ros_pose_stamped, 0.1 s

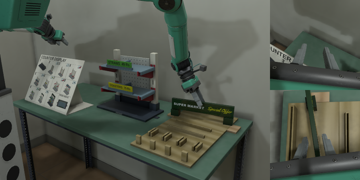R 367 -760 84, -10 -49 -86, -98 20 0, 35. L 495 37 335, 86 1 -51, 0 -100 -1, 42. Base. Camera -771 -791 478, 91 28 -29, 29 -96 -2
right_pose: {position: {x: 0.3671, y: -0.7601, z: 0.0836}, orientation: {x: 0.610, y: -0.748, z: 0.165, w: 0.201}}
right_gripper: {position: 0.0355}
left_pose: {position: {x: 0.4946, y: 0.0370, z: 0.3350}, orientation: {x: -0.868, y: 0.001, z: -0.497, w: 0.005}}
left_gripper: {position: 0.0425}
base: {forward: 0.0000, left: 0.0000, turn_left: 0.000}

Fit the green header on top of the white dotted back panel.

right_pose: {position: {x: 0.3662, y: -0.7636, z: 0.0660}, orientation: {x: 0.611, y: -0.748, z: 0.165, w: 0.201}}
left_pose: {position: {x: 0.4944, y: 0.0371, z: 0.3351}, orientation: {x: -0.868, y: 0.001, z: -0.497, w: 0.005}}
base: {forward: 0.0000, left: -0.0001, turn_left: -0.001}
